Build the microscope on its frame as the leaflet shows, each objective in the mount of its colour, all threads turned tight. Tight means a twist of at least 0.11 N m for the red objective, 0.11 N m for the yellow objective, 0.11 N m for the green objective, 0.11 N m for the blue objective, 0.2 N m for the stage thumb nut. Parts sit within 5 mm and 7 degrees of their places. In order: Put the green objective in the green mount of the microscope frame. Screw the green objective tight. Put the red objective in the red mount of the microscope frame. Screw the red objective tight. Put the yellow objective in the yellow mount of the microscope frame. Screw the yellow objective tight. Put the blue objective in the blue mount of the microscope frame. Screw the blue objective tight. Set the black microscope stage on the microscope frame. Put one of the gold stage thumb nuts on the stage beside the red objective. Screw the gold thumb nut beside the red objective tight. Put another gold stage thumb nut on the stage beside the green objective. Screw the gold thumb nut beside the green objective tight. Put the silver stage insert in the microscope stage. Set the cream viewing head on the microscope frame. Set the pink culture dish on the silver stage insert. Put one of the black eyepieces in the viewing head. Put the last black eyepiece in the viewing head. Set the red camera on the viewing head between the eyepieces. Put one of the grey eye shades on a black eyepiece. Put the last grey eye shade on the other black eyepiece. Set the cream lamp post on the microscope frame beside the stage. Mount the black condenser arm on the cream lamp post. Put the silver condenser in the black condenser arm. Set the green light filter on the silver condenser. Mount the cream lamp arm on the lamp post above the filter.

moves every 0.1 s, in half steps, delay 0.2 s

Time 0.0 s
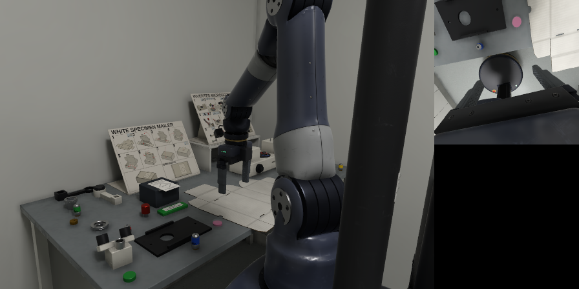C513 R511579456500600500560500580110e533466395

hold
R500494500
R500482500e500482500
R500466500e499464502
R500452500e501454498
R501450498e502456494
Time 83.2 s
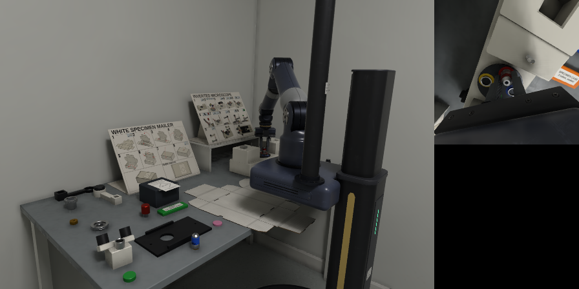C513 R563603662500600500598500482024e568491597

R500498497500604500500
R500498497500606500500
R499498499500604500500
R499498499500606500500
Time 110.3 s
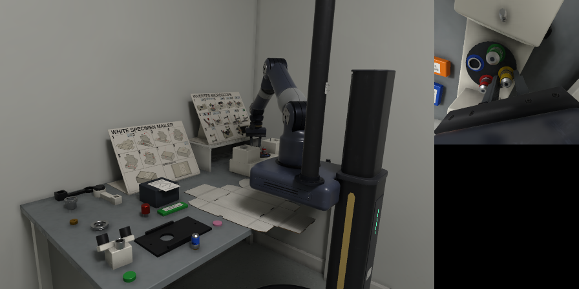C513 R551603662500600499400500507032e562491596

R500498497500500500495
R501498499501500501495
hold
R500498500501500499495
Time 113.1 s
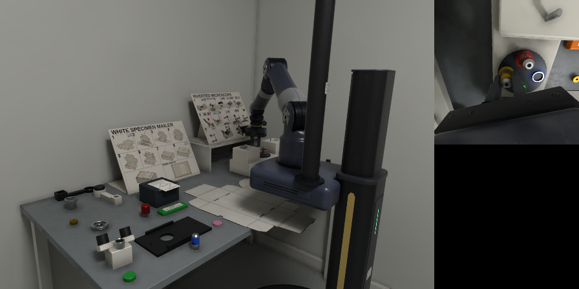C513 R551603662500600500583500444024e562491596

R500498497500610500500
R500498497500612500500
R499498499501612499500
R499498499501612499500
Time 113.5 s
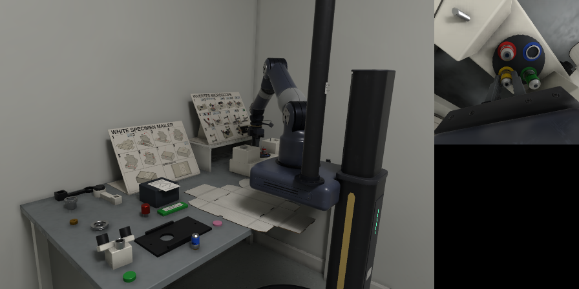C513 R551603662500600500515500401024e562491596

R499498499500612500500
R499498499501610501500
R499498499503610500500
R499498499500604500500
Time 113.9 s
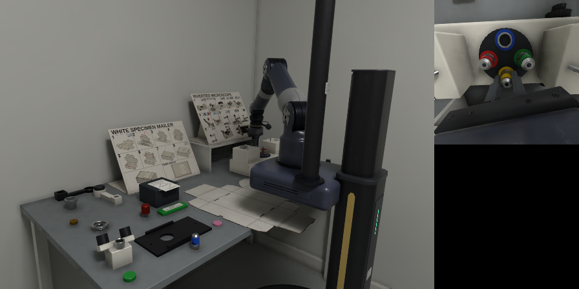C513 R551603662500600499437500423024e561491596

R499498499500566500500
hold
hold
hold
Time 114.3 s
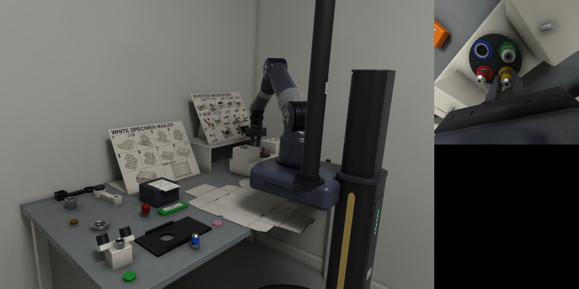C513 R551603662500600499407500463024e562491596

R499498499500500500510
R499498499500500500508
R501498499
hold
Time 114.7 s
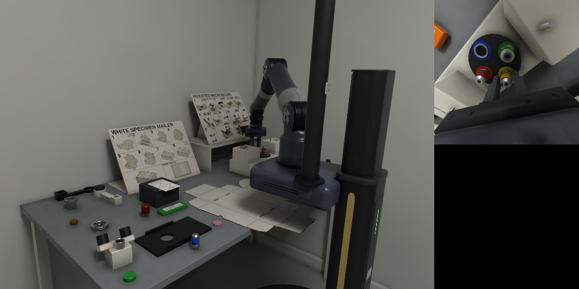C513 R550603662500600499407500463034e561491596

R501498499501474501500
R500498497501430501500
R501498499500400500500
R501498499501392499500
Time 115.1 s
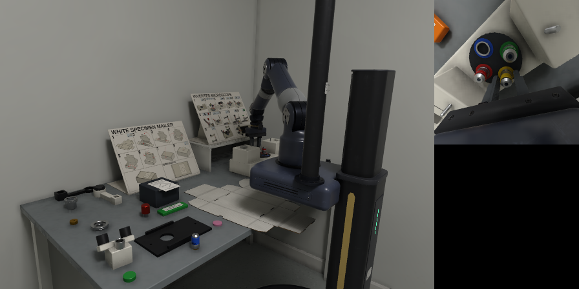C513 R551603662499600500419499442032e562491596

R499500499500390500500
R499498499500390500500
R501498499500390500500
R501498499500388500500
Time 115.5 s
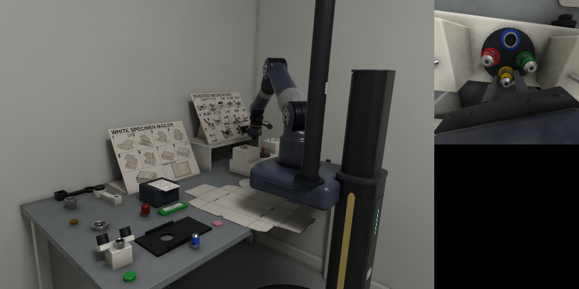C513 R550603662500600500486500401032e561491596

R501500499500388500500
R501498499500388500500
R501498499500390500500
R500498497500388500500
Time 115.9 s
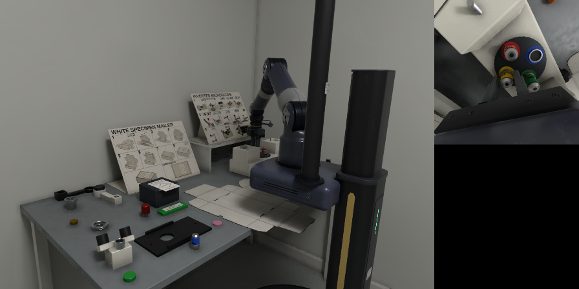C513 R551603662500600500564500423032e561491596

R500498497500388500500
R500498500500390500500
R501498499499390499500
R500500497499388499500
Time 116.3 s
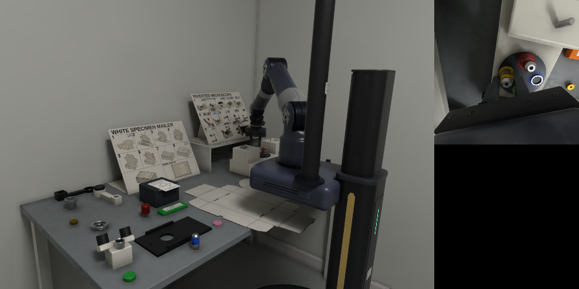C513 R551603662500600500600500496032e562491596

R499498499500390500500
R501498499500390500500
R501498499500388500500
R501498499500388500500
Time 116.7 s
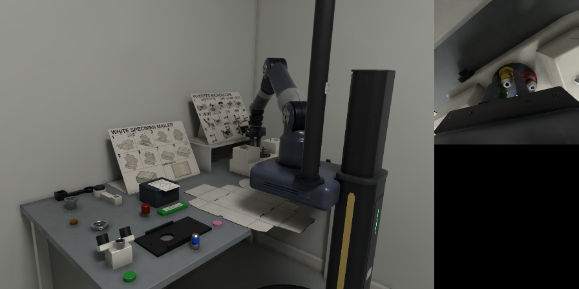C513 R551603662500600500571500571032e561491596

R500498497500390500500
R500498497500390500500
R500498500500388500500
R500500500500390500500
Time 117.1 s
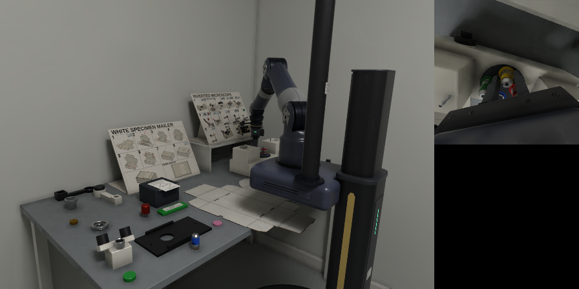C513 R551603662500600500495500600032e561491596

R500500497500390500500
R500498497500388500500
R501498499500390500500
R501498499500390500500
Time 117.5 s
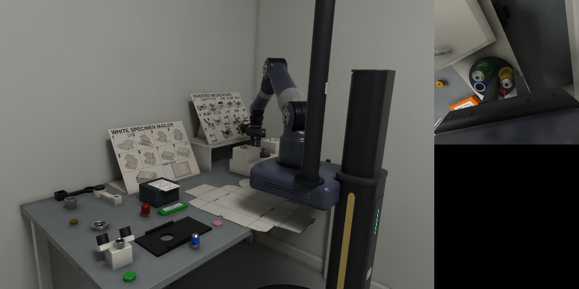C513 R551603662500600500423500564032e561491596

R501498499500414500500
R500498497500458500500
hold
hold
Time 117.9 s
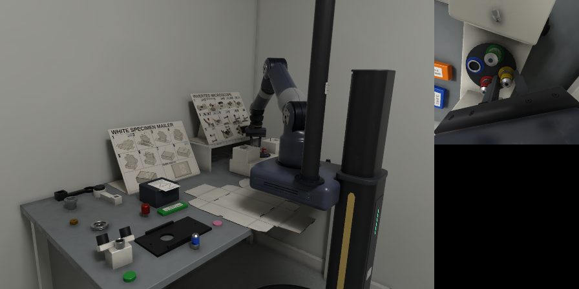C513 R551603662500600500400500509032e562491596

R500498500500500500468
hold
hold
hold
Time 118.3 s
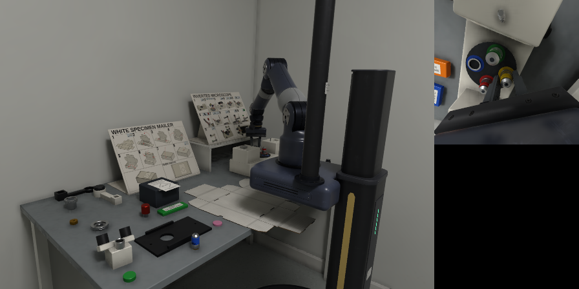C513 R551603662500600500400500509024e562491596

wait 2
R500498497500546500500
R500498497500592500500
R500498497500610500500
R499498499500612500500
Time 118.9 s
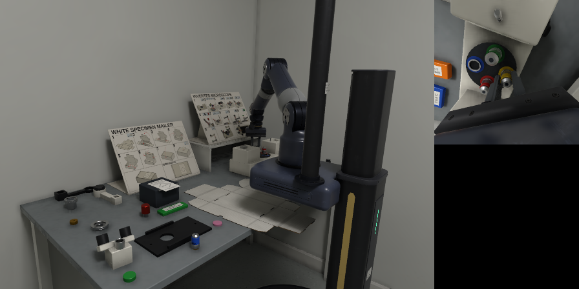C513 R551603662500600500405500531023e562491596

R499498499501610499500
R499498499501610499500
R499498499501612501500
R499498499501610501500
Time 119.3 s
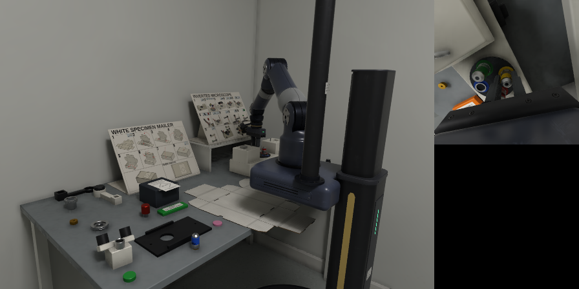C513 R551603662500600500459500591024e561491596

R499498499500610500500
R499498499500610500500
R499498499503608500500
R500498500503610500500
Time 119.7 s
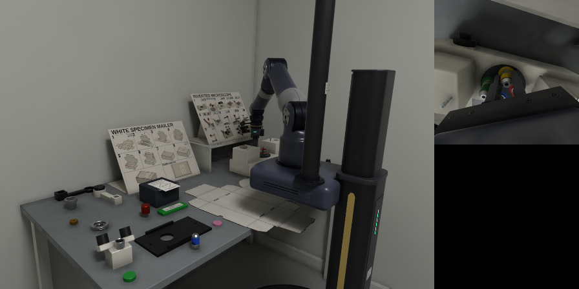C513 R551603662500600500539500592023e561491596

R500498500500612500500
R499498499500610500500
R499498499501608499500
R499498499501610499500
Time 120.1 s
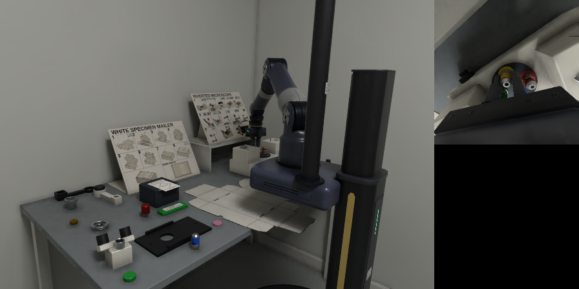C513 R551603662500600499594500534023e561491596

R499498499501610499500
R500498500501612499500
R500498500501612499500
R500498500501610499500
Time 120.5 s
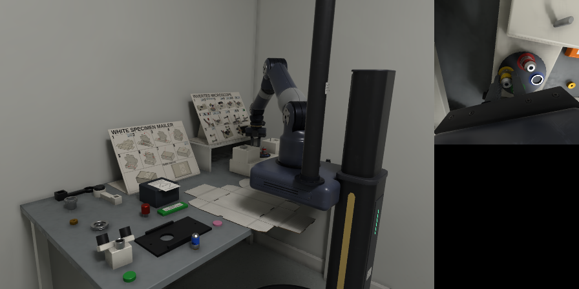C513 R551603662500600500589500453023e561491596

R499498499500608500500
R499498499500610500500
R500498497500610500500
R500498497500610500500
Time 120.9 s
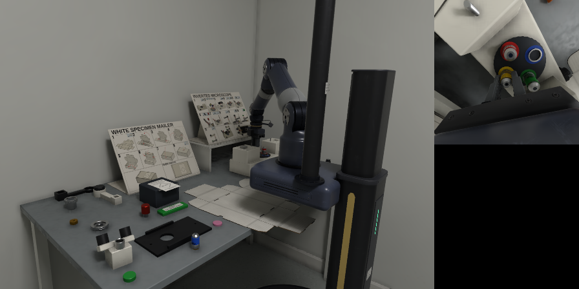C513 R551603662500600500526500403023e561491596

R500498497500612500500
R500498497500606500500
R500498497500586500500
R499498499500564500500
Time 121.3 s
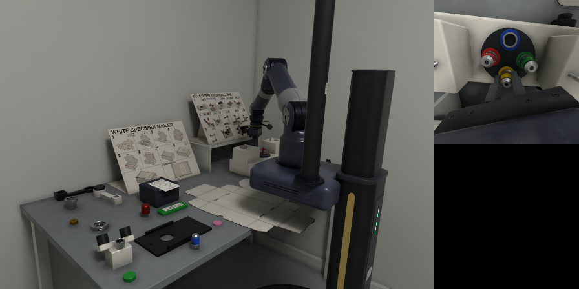C513 R551603662500600500447500415024e562491596

R499498499500544500500
R500498500500524500500
R500498500501512501500
hold
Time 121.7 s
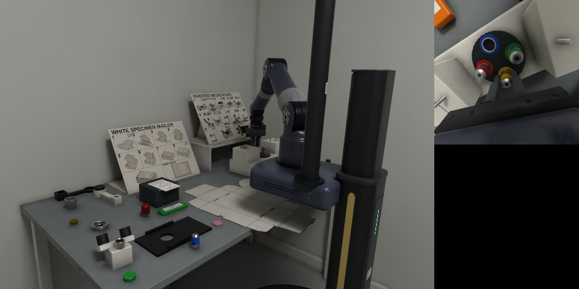C513 R551603662500600499418500443024e561492597

R500498497
hold
R500498497500504500500
R500498497500522500500
R500498497500538500500
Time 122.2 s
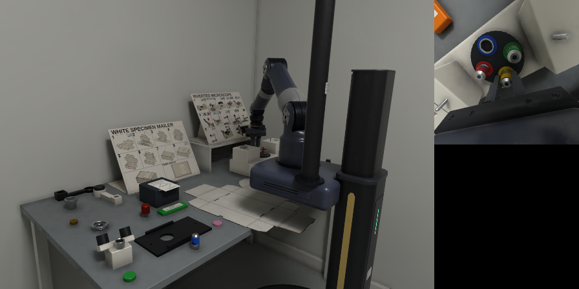C513 R551603662500600500416500446024e562491596

R500498497500536500500
R500498497500526500500
hold
R500498497500506500500
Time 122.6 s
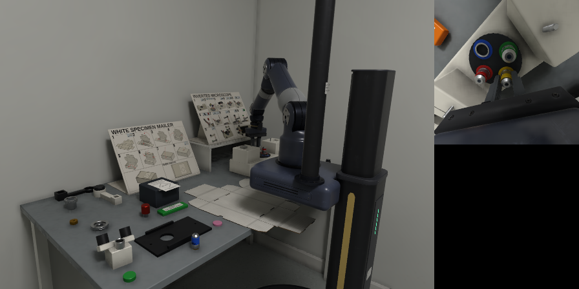C513 R551603662500600500407500464024e562491596

hold
hold
R500498497500502500510
R500498497500502500508
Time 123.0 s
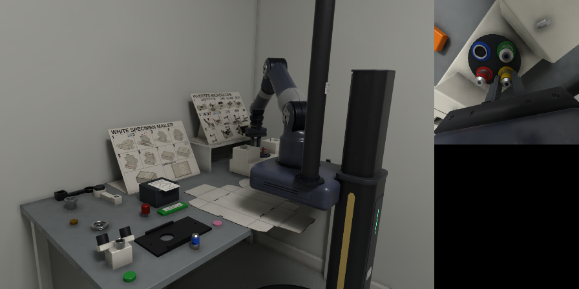C513 R551603662500600500405500467024e562491596

hold
hold
hold
hold
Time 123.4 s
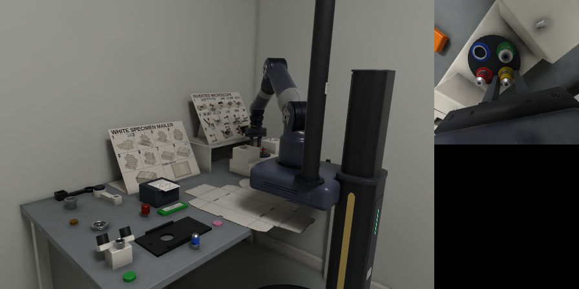C513 R551603662500600500405500468032e561491596

R501470499
R499440496500496500500
R488422484500484500500
R476422468500470500503
R463430447500464500500
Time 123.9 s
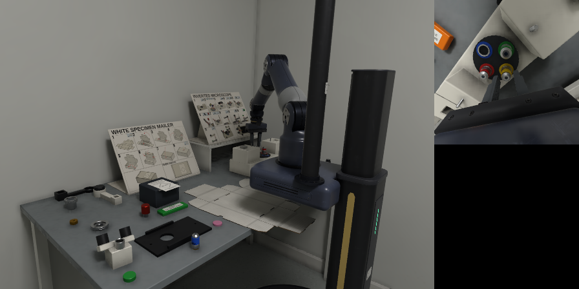C513 R550593661500600500407500463032e561485592

R452448433500462500500
R448466423500462500500
R447476418500462500500
R447482416499462499500
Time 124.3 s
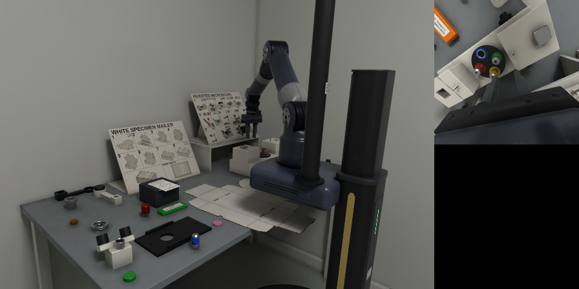C513 R540581647500600500421500439035e557472581

R450486413497462500503
R451492412499462501500
R453494410499460501500
R456496413500462500500
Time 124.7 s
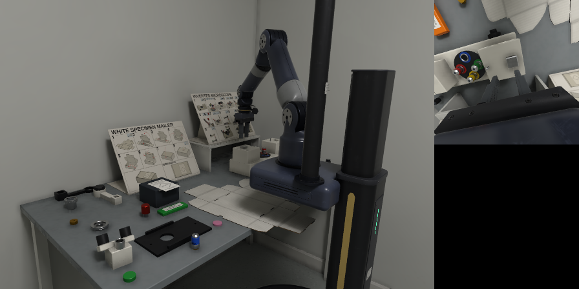C513 R529578629500600500442500419038e553463570

R457500412500462500500
R459502410499462501500
R460502409499462501503
R462504408500462500500
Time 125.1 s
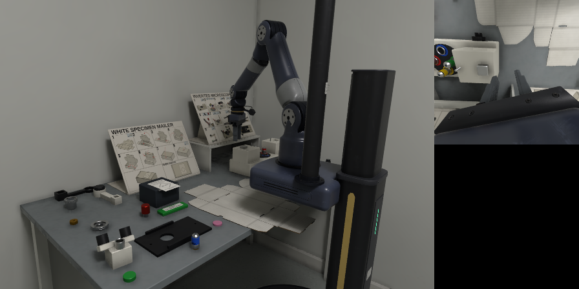C513 R519578609500600500468500405038e549458559

R462504408500462500500
R463506406499462501500
R464508408499462501500
R466508407499462501500
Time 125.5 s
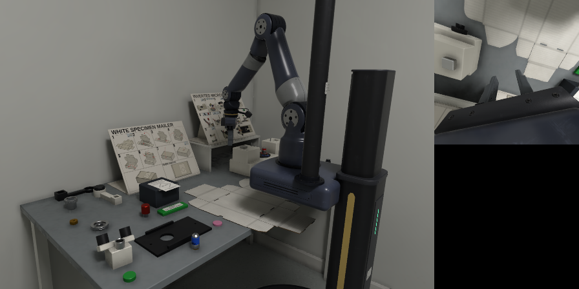C513 R511579589500600501496501400041e546454549

R466508407500462500500
R469510407499462499500
R470510408497462500500
R473512405499462501500
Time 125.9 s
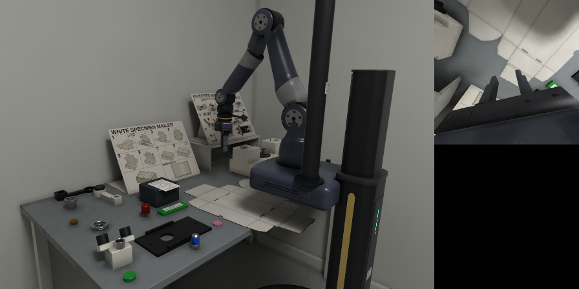C513 R504581569501600501525501403041e542452541

R473512405499462501500
R473512405499462501500
R474514404499462501500
R476514403499462501500
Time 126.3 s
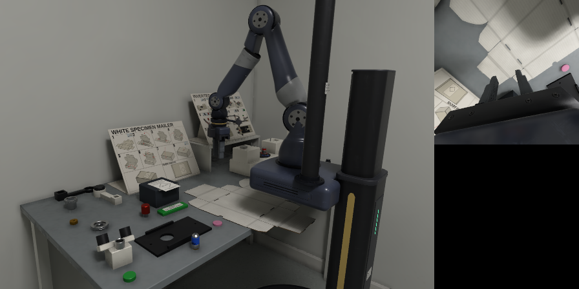C513 R498584548500600500551500414041e537452532

R477514404500462500500
R477516404499462499500
R479516406497462500500
R480516404499462501500
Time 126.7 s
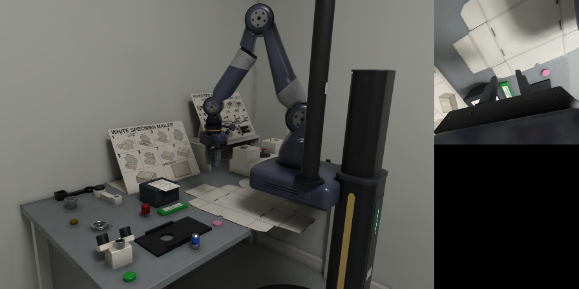C513 R493587527501600501574500433041e532454522

R480518404499462501500
R481518406497462500500
R483518404497462500500
R486518405499464501500
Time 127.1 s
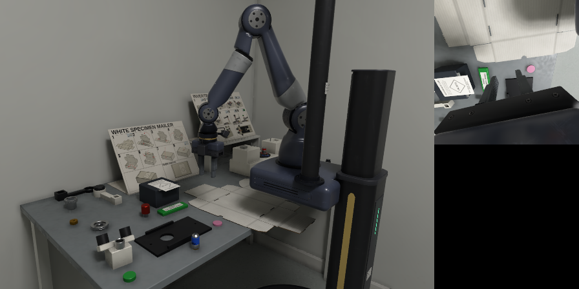C513 R489591506500600500590500457041e526457511

R487520403499462501500
R487520403500462500500
R487522406500462500500
R490524403497462500500
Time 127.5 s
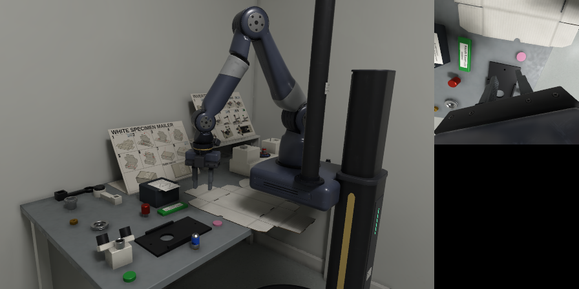C513 R486596485500600501599500484041e522461498

R493524406497462500500
R494526405499462501500
R495528409500464500500
R498530421499468499500
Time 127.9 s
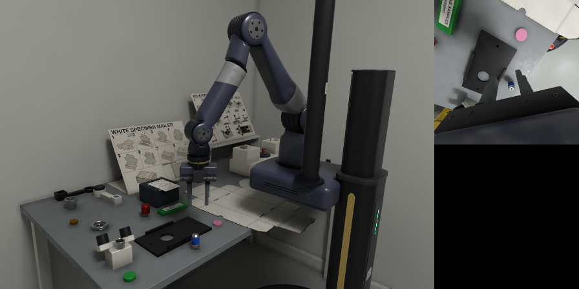C513 R484601464500600501599500513041e519468485

R499530436497476500500
R502524463499488501500
R501514486
hold
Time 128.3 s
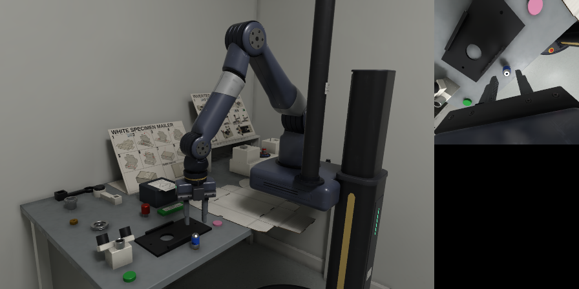C513 R484608450500600501595500530041e517475476

hold
R501500501
hold
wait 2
R501498504
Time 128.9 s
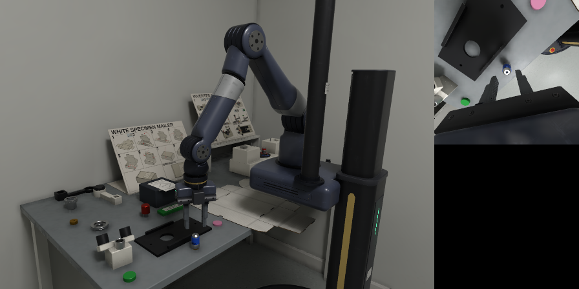C513 R484609450500600500595500530041e517476475

hold
hold
R501500501
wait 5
R501522501
R501546499
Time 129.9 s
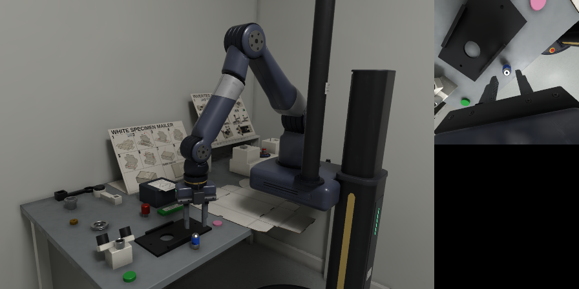C513 R484609450500600500595500530041e517476475

R501554499
R501548499
R501538501
R501530501
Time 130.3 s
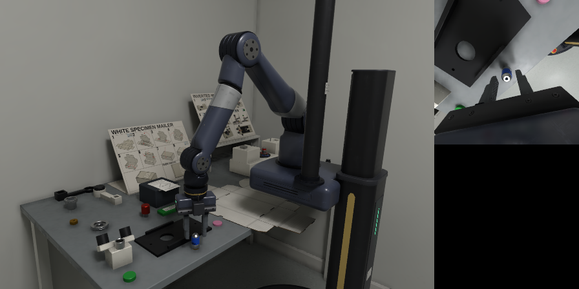C513 R484619450500600500595500530041e512484472

R501516501
hold
hold
R501498501500500500495
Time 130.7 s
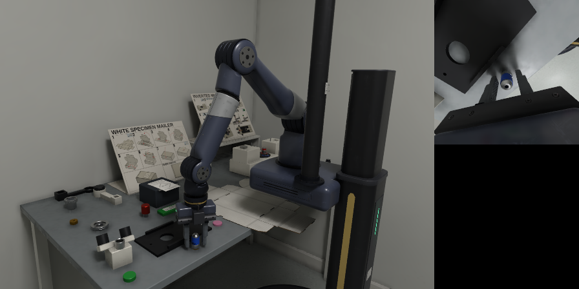C513 R484624450500600500595500530041e511487470

hold
R501498501500500500495
R501498501500500500495
R501498501500500500495
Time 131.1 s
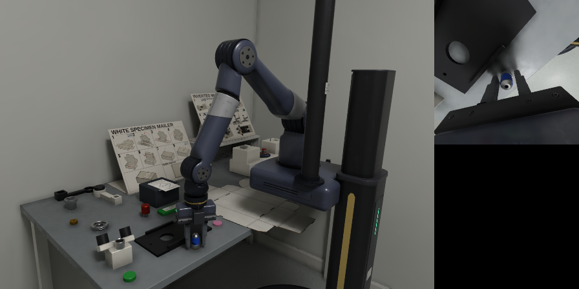C513 R484623450500600500595500530034e511487470

R500498500500500500495
R500498500500500500495
R501500501500500500495
hold
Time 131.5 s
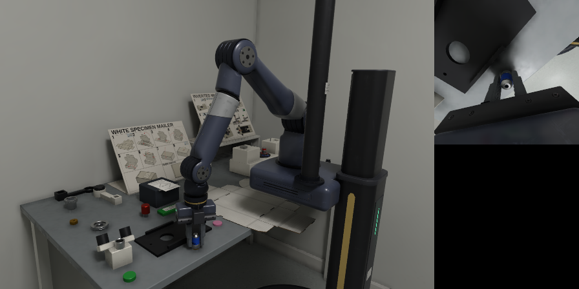C513 R484623450500600501595500530025e511487470

R501500501500500500495
R501500501500500500504
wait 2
R503474506500494500500
R506450516500488500500
R517436542500478500500
R528438569500470500500
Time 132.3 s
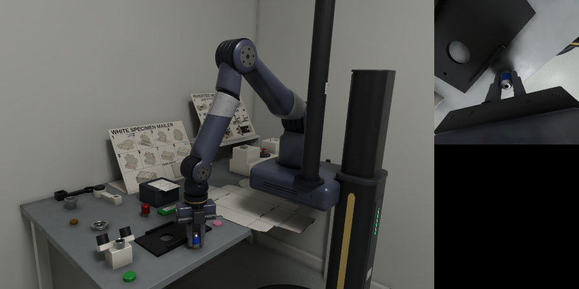C513 R484620450500600500594500533024e513482473

R536442586500464500500
R539452589500464500500
R541458595500464500500
R540464597501464499500
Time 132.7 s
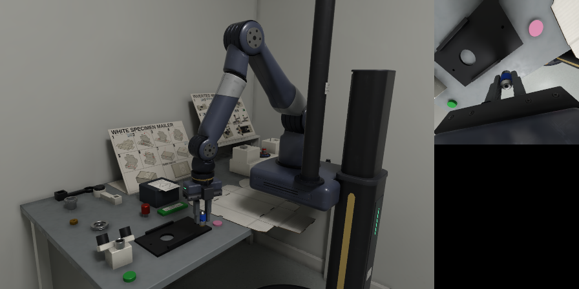C513 R490607465500600500584500554024e519469485

R540468597501464499500
R541470598501462499500
R541472598500462500500
R541472598500464500500
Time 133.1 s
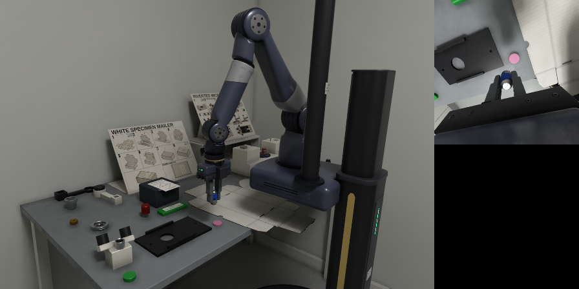C513 R499600486500600500567500575024e524460499

R541474601501464499500
R541476601503462500500
R541476601503462500500
R542478600501464499500
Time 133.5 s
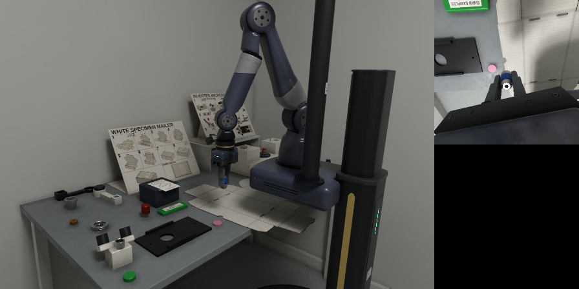C513 R507594508500600499544500590024e532453513

R542478602501464499500
R542480602501462499500
R541482601503462500500
R542482602503462500500
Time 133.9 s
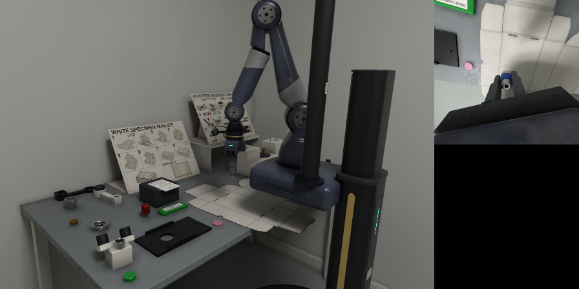C513 R516589529500600499517501598024e542449526

R542482602501464499500
R541482604501464499500
R541484604501462499500
R541486604501462499500
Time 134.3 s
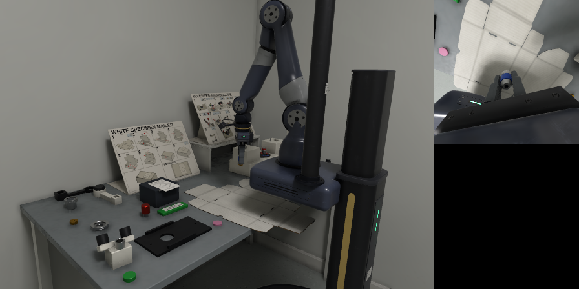C513 R525585551500600499489501599024e551448534

R542486605501462499500
R541486604501464499500
R541488607501464499500
R539490605501464499500
